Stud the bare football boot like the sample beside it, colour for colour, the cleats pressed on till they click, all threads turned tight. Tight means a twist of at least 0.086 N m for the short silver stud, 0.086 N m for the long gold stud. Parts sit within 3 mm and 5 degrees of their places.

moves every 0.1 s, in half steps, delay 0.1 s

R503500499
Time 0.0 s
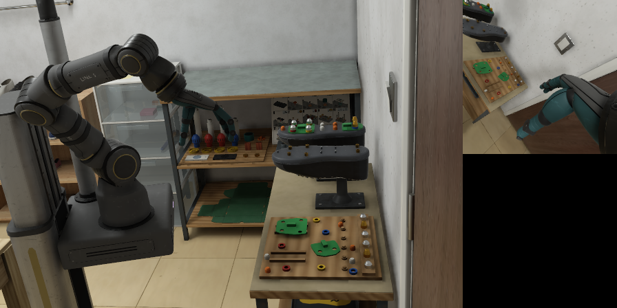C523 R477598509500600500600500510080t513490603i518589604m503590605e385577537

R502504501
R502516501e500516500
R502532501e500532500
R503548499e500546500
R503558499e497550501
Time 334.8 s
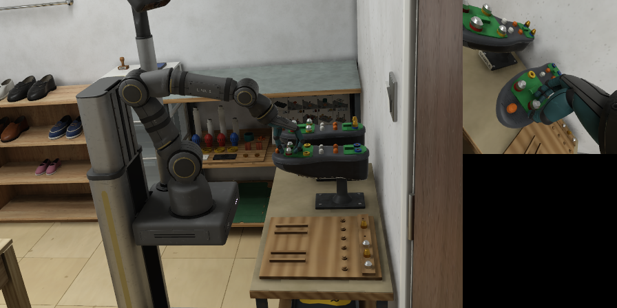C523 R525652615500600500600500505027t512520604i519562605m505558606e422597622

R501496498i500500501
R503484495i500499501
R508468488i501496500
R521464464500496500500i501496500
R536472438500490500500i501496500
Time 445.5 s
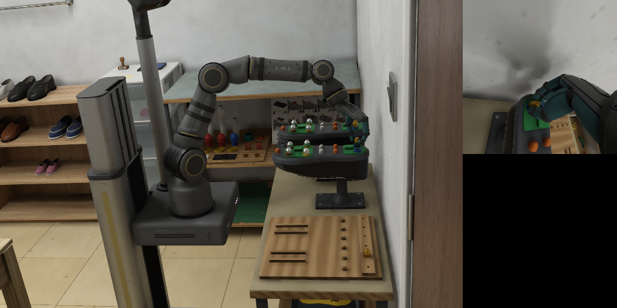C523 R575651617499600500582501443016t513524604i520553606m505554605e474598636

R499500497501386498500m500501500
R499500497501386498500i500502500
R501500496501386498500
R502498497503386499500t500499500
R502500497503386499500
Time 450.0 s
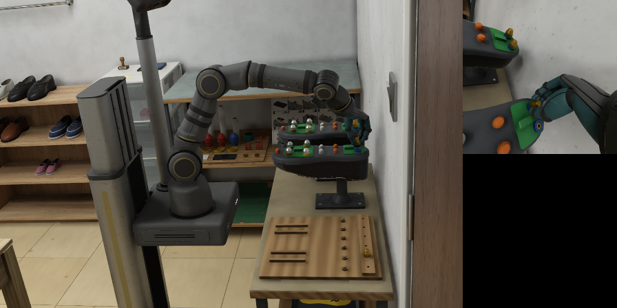C523 R575651617499600500598501522011t512527604i521551606m506551606e474598625

R500500500498622499500i498494498e480494556
R502500501498622499500
R502500501498626499500
R501498498498632499500
R501498498496636499500
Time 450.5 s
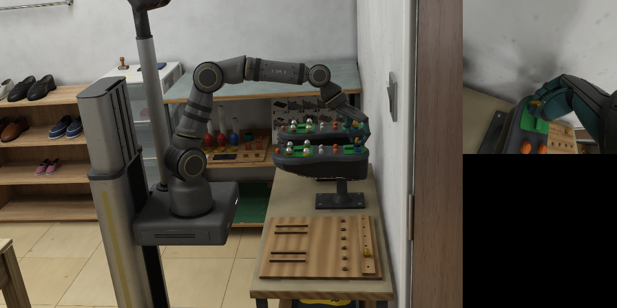C523 R575651617499600502574502433011t512527604i520551605m505550605e476600638

R500498500496628499500t502506499i499496499m500497499
R500500500496588499500t500502500i500499500m500499500
R500500500497536501500t499500500i500501500m500501500
R500498500500466500500t500499500i500502500m500502500
R500500500502412501500t500499500i500502500m500503500
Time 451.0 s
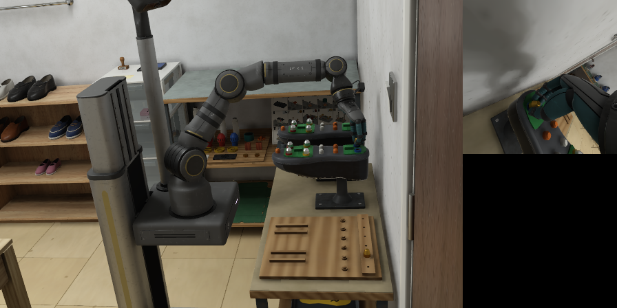C523 R575651617500600500531500405014t512525605i520552606m505551605e486608646

R498500499502380501500t501498500i500503500m500503500
R498500499500370500500
R498498499501370498500i500503500m500502500
R499498497501374498500
R501496498501376498500i500501500
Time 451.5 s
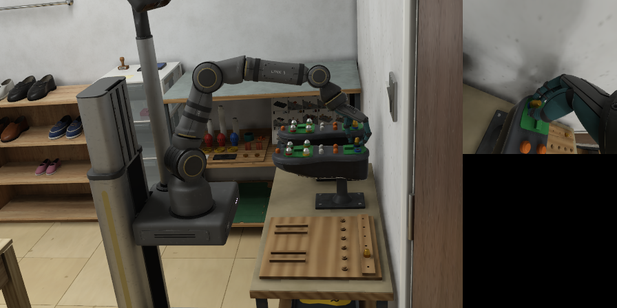C523 R574651617499600500596501471019t513523605i520555606m505555605e472597631

R502496497501376498500
R502496497501372498500
R504498498503368499500t500502500i500498500m500499500
R503498499504366498500t500506500i500494500m500495500
R503500499506366499500
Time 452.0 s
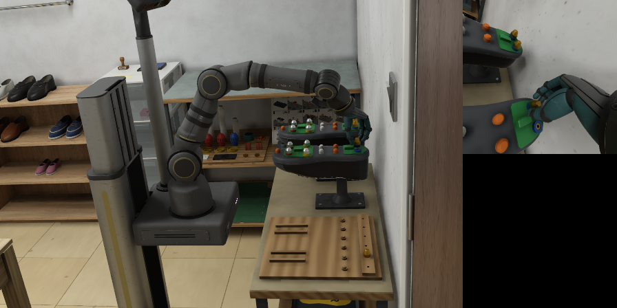C523 R575651617499600498577502564017t513525605i520554606m505554605e482601620

R499500497504398501500t500502500i500494500m501495500
R499500497504442501500t500500499i500493500m501495500
Rt499505498i500497499m500499499
Rt500510497i499496498m500498498
Rt501513497i499496498m499497498
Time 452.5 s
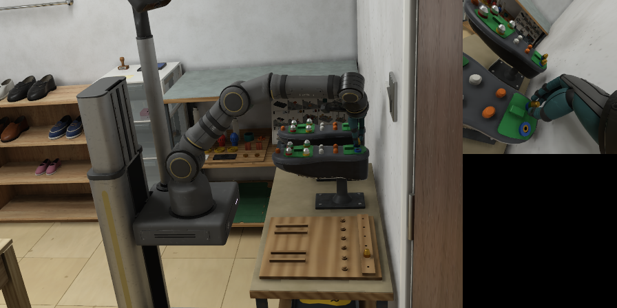C523 R575651617500600500541500591012t513526605i521550606m505550605e492610614

R499500497500502500500i499495498
R500500500499534502500t501510498
R500500500499578502500
R500500500500614500500i498494498
R498500499500628500500
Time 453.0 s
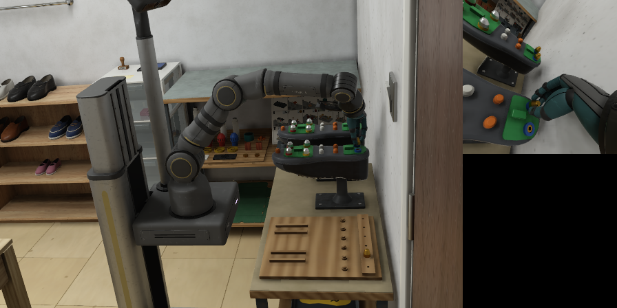C523 R575651617499600500572501569011t512527605i521550606m505550605e483603619

R498500499500630500500
R498500499498626499500e440472552
R500500500498622499500
R500500500498620499500
R501500498498624499500
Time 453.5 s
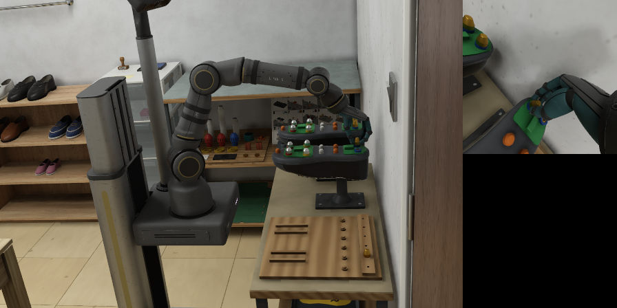C523 R574651617499600501598501479011t512528605i520551606m505551605e471597630

R501500498498628499500t503508498m500495498
R501500498496632499500
R501498498496634499500
R501500498496618499500t501505499i499496499m500497499
R501500498497576501500t500501500i500499500m500499500
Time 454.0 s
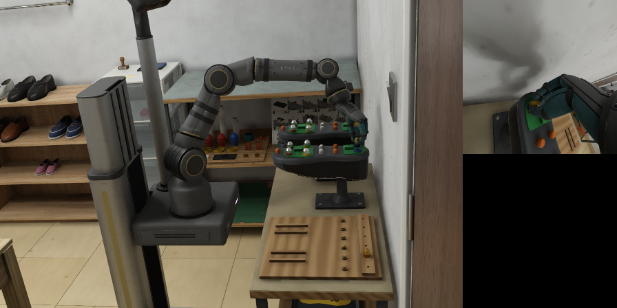C523 R575651617500600501537500407011t513527605i520550606m505551605e484607644

R500500500499516502500t499500500i500501500m500501500
R499500497499448502500t500499500i500502500m500502500
R498500499500400500500t500499500i500503500m500503500
R498500499500374500500t500498499i500503500m500503500
R498500499500370500500t500497499i500504500m500503500
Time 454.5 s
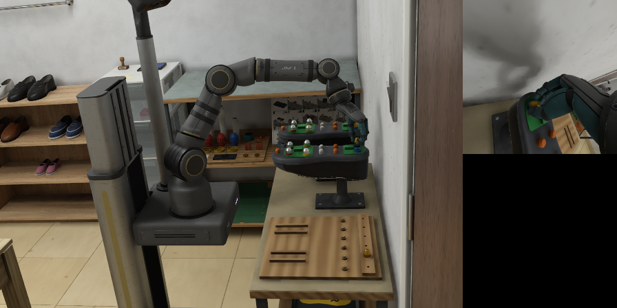C523 R575651617499600500567501426016t512525605i520553606m505554606e477601639

R498498499500372500500
R499496497501376498500t500499500
R502496497501376498500
R502498497501376498500
R504498498501374498500t501501500i500499500
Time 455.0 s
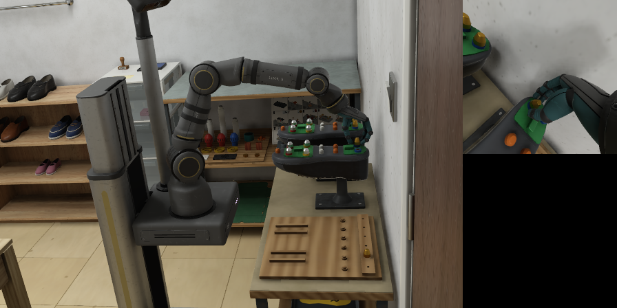C523 R574651617499600499599501513020t512523605i520556606m505555605e473597626

R503498499503370499500t501503500i500495500m501497500
R503496499503366499500t500506500i500493500m501495500e593558453
R502498497506368499500i500492499m500495500
R499500497506406499500t500501500i500492499m500494500
R499502497503456499500i499497499m500494499
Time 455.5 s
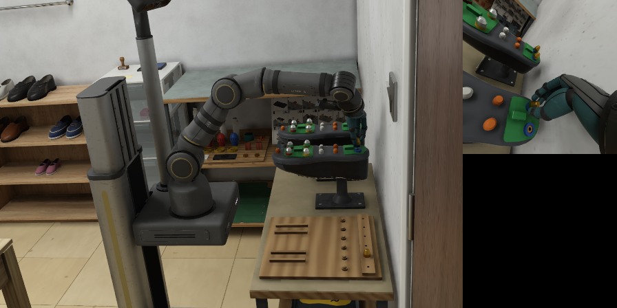C523 R575651617500600500547500588012t513525605i521550606m505551606e491609616

R498500499500526500500t500505499i499497499m500499499
R498500499499582502500t500510497i498496498m500498498
R497500498500618500500t500511497i499495498
R497500498500630500500t501509498i499496499
R499500497501628498500i499495499m500496499
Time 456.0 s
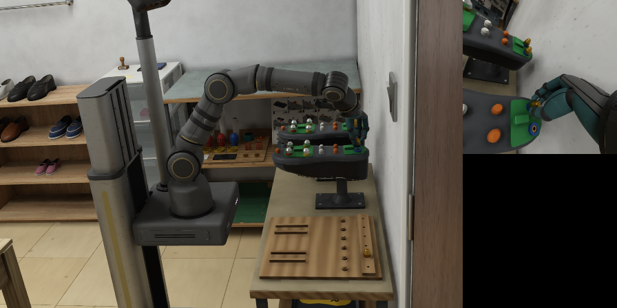C523 R575651617499600499587501549011t512527605i521550606m506552605e478600622

R499500497501624498500t503509498m499495498
R501500498499622497500i498493498m499494498
R501500498498622499500
R501500498498624499500e518516567
R501500498497628501500
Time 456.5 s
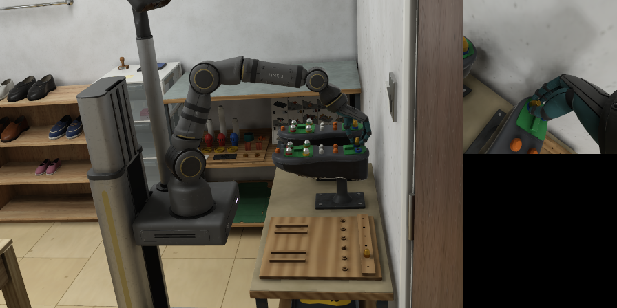C523 R575651617499600501591501458011t513527605i520550606m505551605e472597633

R501498498497634501500
R501498498497636501500
R500500500497610501500t500505499i499496499m500498499
R500502500497564501500t500501500i500501500m500501500
R500500500497500501500t500499500i500502500m500502500
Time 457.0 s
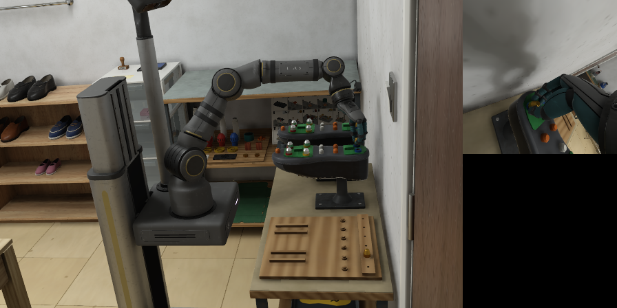C523 R575651617500600500525500403012t512526605i520550606m505551605e487610646

R499500497500438500500t501499500i500502500m500502500
R499500497500392500500t501498500i500503500m500503500
R498500499500372500500t500498500i500503500m500503500
R498500499500368500500t500496499i500504500m500503500
R500498500501372498500t500498499i500504499
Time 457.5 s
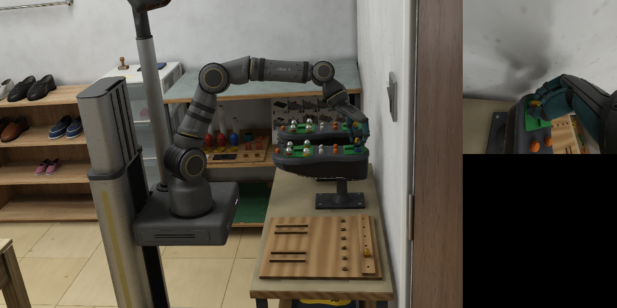C523 R575651617499600500583501444019t513523605i520554606m505555605e474599636

R501496498501376498500t500499499i500502499
R501496498501378498500t500501500
R501498496501378498500i500499500
R502498497503372499500
R504498498504368498500t500503500i500497500m500496500
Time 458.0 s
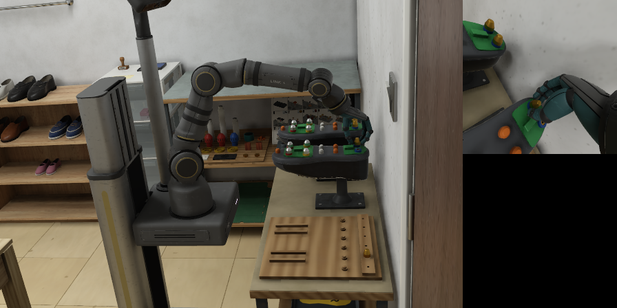C523 R574651617499600498594502535020t513523605i520556605m505556605e476598624

R503498499504366498500t500505500i500494500m500495500
R501498498504376498500t499505500m500495500
R499498497503416499500t499500500i500494500m500494500
R499500497502468501500i499494500m501494500
R498500499502538501500t499504499i499498499m500499499
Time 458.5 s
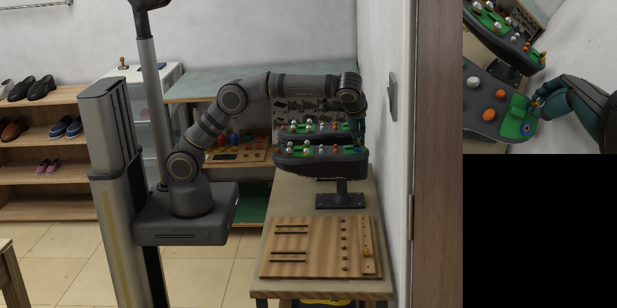C523 R575651617500600499543500590013t513525605i521550606m505550606e491610615

R498500499502592501500t500509498i499497498m500498498
R497500498500622500500t501512497i499497498
R498500496500630500500m500497498
R498500499500628500500i499496499m500495498
R500500500501626498500t503508498i499495499e450476551
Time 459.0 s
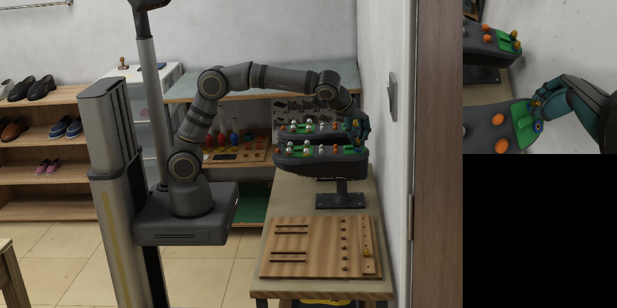C523 R574651617499600500596501528011t512528604i520551606m505552606e475598624

R500500500499624497500i499494498
R500500500498622499500
R501500498498626499500
R501500498498630499500
R501498498496634499500
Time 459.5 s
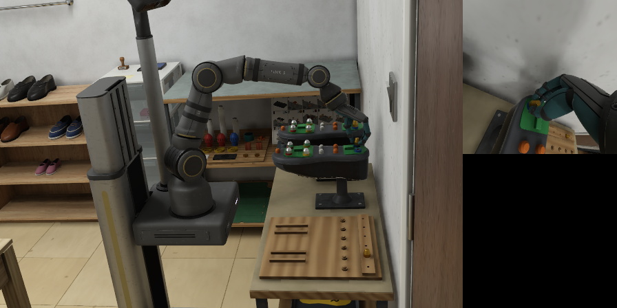C523 R574651617499600502578502437011t513527604i521551605m505551605e475599637

R501498498496634499500t502507498
R502498501496602499500t500503499i499498499m500498499
R500500500498556499500t499500500i500501500m500501500
Rt500499500i500502500m500502500
Rt501499500i500503500m500502500
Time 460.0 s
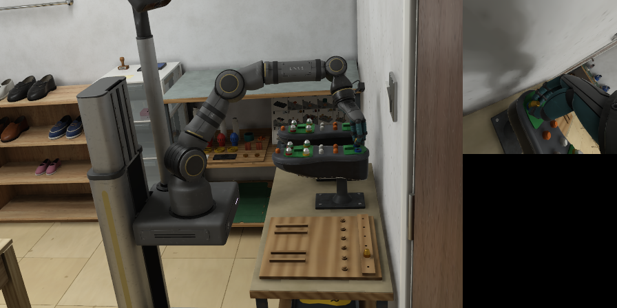C523 R575651617500600500523500403013t512526605i521552605m505552605e487610645

Rt501498500i500503500m500503500
Rt501497500i500503500m500503500
hold
R501500498500498500500t500499500m500502500
R501498498500468500500
R501498498500422500500i499500500
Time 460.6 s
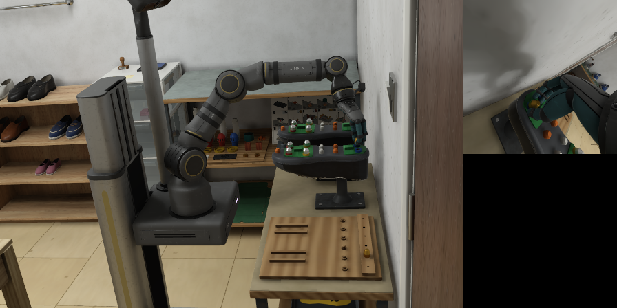C523 R575651617500600500524500403020t513523605i521555605m505555605e486609645

R499498497502386501500t499500500
R498500499502370501500
R498500499500370500500
R498498499499374497500
R499496497501378498500
